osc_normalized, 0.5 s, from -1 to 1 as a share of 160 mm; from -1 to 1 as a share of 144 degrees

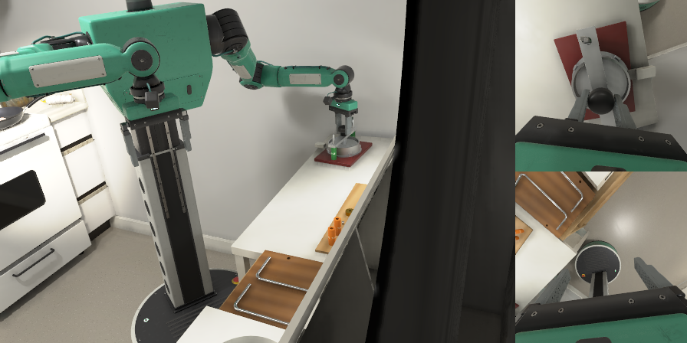R 484 -125 369, 0 0 -100, 0 -100 0, 110. L 110 668 103, -1 0 -100, -100 -7 1, 40. Base. Camera 1375 -326 724, -81 39 -43, 48 87 -11

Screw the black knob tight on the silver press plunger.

[0.000, 0.000, 0.000, 0.000, 0.000, 0.000, -1.00, 0.004, 0.000, 0.004, 0.001, -0.003, -0.025, 0.45, 0.000, 0.000, 0.000]
